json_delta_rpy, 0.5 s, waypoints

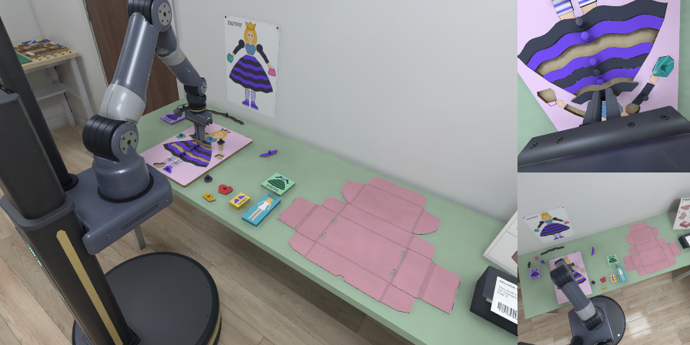R 472 113 52, -1 0 -100, -2 100 0, 10. Base. Camera -288 -776 763, 63 48 -61, 62 -79 2

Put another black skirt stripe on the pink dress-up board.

{"arm": {"position": {"x": 0.6, "y": -0.7, "z": -14.7}, "rotation": {"roll": -0.1, "pitch": -0.1, "yaw": 0.0}, "grip": 0.00}, "base": {"forward": -0.1, "left": 0.0, "turn_left": 0.0}}
